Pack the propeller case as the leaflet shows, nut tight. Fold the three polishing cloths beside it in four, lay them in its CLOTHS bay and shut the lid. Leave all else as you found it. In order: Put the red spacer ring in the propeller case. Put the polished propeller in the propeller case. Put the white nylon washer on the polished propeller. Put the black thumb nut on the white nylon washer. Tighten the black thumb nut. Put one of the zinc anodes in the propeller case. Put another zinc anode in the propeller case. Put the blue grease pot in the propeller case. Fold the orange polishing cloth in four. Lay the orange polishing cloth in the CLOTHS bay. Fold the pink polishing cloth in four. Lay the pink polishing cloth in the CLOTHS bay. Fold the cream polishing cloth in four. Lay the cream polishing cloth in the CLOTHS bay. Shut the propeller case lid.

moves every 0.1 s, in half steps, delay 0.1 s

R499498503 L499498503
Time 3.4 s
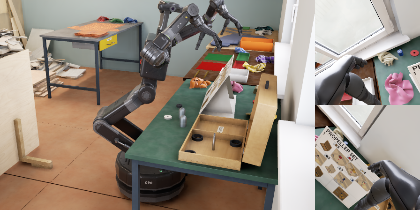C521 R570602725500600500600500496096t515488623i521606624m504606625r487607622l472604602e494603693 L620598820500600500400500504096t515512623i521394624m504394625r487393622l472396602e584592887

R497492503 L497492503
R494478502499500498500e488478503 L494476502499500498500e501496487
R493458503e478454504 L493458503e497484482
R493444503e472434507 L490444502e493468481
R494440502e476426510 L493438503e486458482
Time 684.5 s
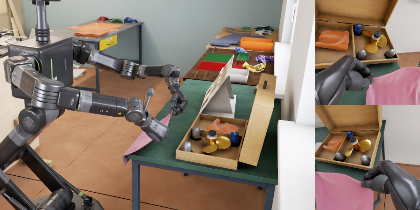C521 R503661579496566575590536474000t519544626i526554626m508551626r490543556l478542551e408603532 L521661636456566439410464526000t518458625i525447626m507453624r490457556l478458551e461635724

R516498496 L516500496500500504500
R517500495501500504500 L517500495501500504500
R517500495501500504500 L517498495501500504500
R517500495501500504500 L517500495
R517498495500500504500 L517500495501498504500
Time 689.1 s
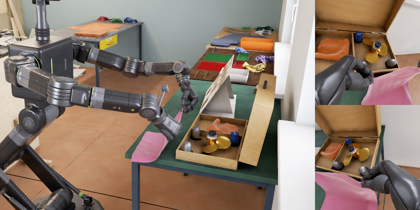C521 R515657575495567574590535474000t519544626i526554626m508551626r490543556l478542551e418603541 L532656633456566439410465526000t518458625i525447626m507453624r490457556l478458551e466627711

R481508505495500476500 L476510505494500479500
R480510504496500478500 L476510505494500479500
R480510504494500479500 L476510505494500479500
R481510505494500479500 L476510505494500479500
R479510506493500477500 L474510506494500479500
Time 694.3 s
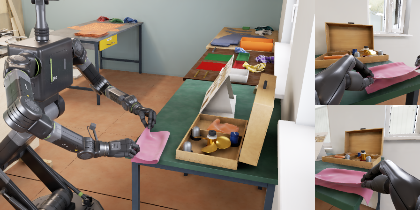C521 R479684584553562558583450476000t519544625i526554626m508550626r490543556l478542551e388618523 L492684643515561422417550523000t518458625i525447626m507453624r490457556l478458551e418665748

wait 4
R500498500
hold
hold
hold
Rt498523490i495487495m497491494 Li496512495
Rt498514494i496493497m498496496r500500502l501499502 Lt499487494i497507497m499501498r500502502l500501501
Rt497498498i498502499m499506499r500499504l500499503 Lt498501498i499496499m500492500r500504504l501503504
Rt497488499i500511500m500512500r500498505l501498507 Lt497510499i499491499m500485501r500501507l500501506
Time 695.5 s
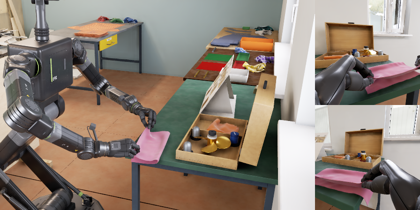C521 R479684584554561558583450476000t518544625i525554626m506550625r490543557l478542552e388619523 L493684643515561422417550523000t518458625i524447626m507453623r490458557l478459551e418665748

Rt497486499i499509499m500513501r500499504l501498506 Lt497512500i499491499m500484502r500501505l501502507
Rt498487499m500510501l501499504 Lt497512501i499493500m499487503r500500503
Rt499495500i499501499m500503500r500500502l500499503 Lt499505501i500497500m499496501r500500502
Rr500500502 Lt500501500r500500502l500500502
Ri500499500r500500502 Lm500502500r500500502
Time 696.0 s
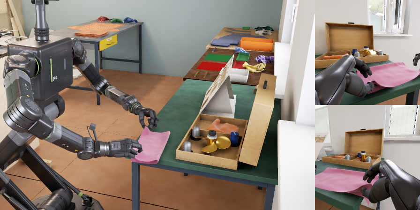C521 R479684584554561558583450476018t515530624i524563625m506563625r490541563l478539559e388619523 L493684643515561422417550523018t515470625i523437625m506436626r490459564l479461559e418665748

Rm500499500r500500502 Li500501500r500500502
Lm500501500
Lr500500501
Rr500499501
hold
R497500499 L498498505
R494500496 L497498510
R488500492 L493498516
R485500489 L491498521
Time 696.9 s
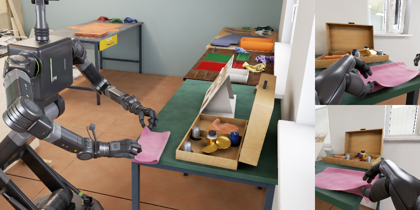C521 R478684584554561558583450476016t515531624i524562625m506563625r490540566l478539560e388619523 L492684644515561422417550523016t515469624i523438625m506438626r490459566l479461560e417664748

R481500486 L491500525
R481500486 L493498526
R481500486 L495496526
R483500485 L495494526
R484498482 L497492525
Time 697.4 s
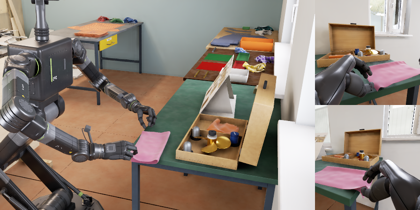C521 R474685580554561558583450476016t515531624i524562625m506563625r490540566l478539560e384618521 L491684649515561422417550524016t515469624i523438625m506438626r490459566l479461560e415661753

R484496482 L497492525
R486496482 L499490524501500502500
R488496481 L498488522501500504500
R490494480 L501484519503500507500
R490492480e474500493 L502482516504500511500
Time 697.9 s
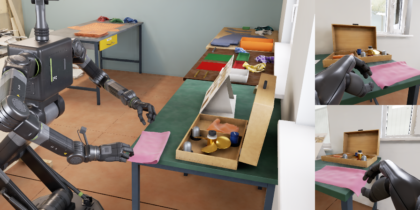C521 R470684575554561558583450476016t515531624i524562625m506563625r490540566l478539560e379617519 L490681656514562423416549524016t515469624i523438625m506438626r490459566l479461560e415657759

R493490481 L505476513503502514500
R495488481 L504474511503502514500
R497486482 L505472513504500516500
R499486481 L504474511505500517500
R499486481 L504476511504500516500
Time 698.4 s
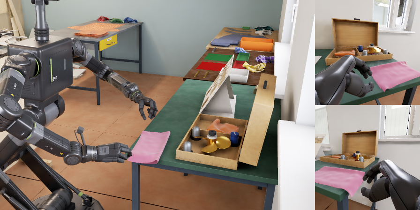C521 R469682571554561558583450476016t515531624i524562625m506562625r490540566l478539560e374616518 L491677659507565424411539526016t515469624i523438625m506438626r490459566l479461560e420648764

R499486481 L504478509505500513500
R499488486 L503482507504500511500
R498492490 L503484507504500509500
R498494494 L502490506
L499494503501500504500
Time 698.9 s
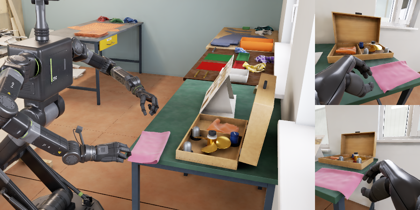C521 R469679567554561558583450476016t515531624i524562625m506562625r490540566l478539560e371614517 L491672661499568427407527527016t515469624i523438625m506438626r490459566l479461560e425640767

L500498500
L500498500
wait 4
L502500499
hold
hold
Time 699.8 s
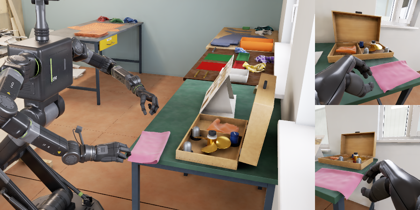C521 R468679567554561558583450476016t515531624i524562625m506562625r490540566l478539560e371613517 L491671661498569427407526527016t515469624i523438625m506438626r490459566l479461560e425639767

hold
R503500501497496497500t500496500i500504500m500504500 L495498504500500496500t500504500i500496500m500496500
R507502502493492492500t500491500i500510500m500510500 L491498510503500490500t500509500i500490500m500490500
R512502502487486488500t500486500i500515500m500515500 L484498515505498485500t500514500i500485500m500485500
R513502501484484487500t501487500i500513500m500513500 L481498518506498483500t500517500i500483500m500483500
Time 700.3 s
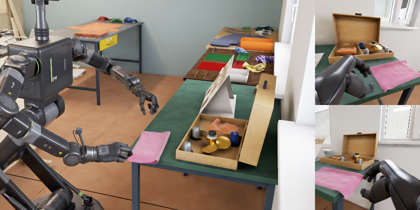C521 R469679567554561558582446481028t514526624i524568625m506569625r490540566l478539560e372614517 L491671662501570428408529527027t515474624i523432625m506431626r490459566l479461560e424640768

R515504500481482486500 L479498519505496481500t500514500i500487500m500487500
R513504501481484484500 L481498518505496479500i500492500
R513504501481482484500t500498500i500501500 L479498519505498479500
R513504501481482484500 L480500521505498481500
R515504500481482484500 L481498518505498481500
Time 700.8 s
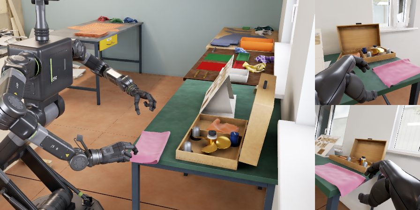C521 R473681567553564556575434503049t515515624i524579625m506579625r490540566l478539560e377615518 L486671667515571432414544526059t515490624i524416625m506416626r490459566l479461560e414644770

R515506500481484484500 L481500518505496481500
R515504500483484483500 L481498518505496481500
R515504500481482484500 L479500519507498480500
R515504500481482484500 L479498519507498480500
R515504500481484484500 L481500518505498481500
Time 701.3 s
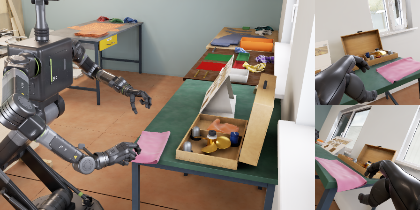C521 R476682567554565554565427523050t515514624i524579625m506579625r490540566l478539560e384615521 L482671672528571436421555527059t515491624i524416625m506416626r490459566l479461560e402648771

R513504501481484486500 L481500518505496479500
R513504501481482486500 L481502518505496479500
R514504503483482485500 L481502516505496481500
R515506505483480485500 L482502516506496483500
R516508507487478488500e528516517 L484504513505494481500
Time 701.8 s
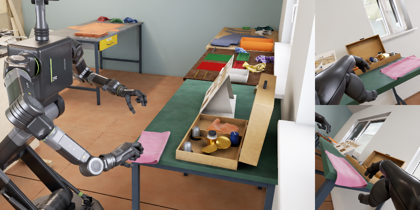C521 R480684567555566551548425545050t515514624i524579625m506579625r490540566l478539560e391616523 L478671677543568440432568528059t515491624i524416625m506416626r490459566l479461560e388653768

R514510509490476491500e530522521 L485506512503492481500
R514514514496474495500 L485510510504490483500
R516514518499472496500 L486512508504490483500
R516516519499472498500 L485514506503490481500
R515516522498472501500 L488514507502488482500
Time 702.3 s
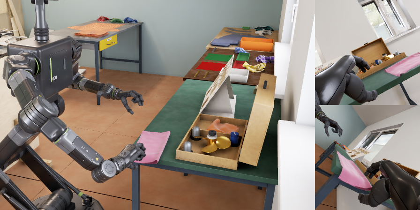C521 R484687570547566559531425559050t515514624i524579625m506579625r490540566l478539560e400621530 L474673680558562447441577526060t515491624i524416625m506416626r490459566l479461560e373659760

R514514525498474501500 L487512505502488484500
R515512528500478500500e539534545 L487512505504488483500
R515508533500484500500e530530538 L487514505504488483500
R515506537500488500500e521518531 L488514507502488484500
R512500536 L490510506502490484500
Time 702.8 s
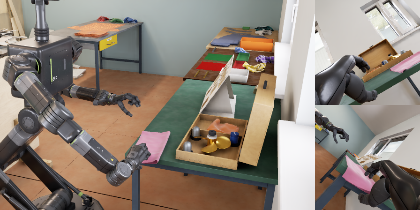C521 R487690577535566567519425564050t515514624i524579625m506579625r490540566l478539560e411629541 L472677681571554455451584522060t515491624i524416625m506416626r490459566l479461560e358666745

R510502537 L490512506503490486500
R510498530 L491508504502492488500
R506498521 L494506502502494493500
R502498510 L498502501500498496500
R501498504
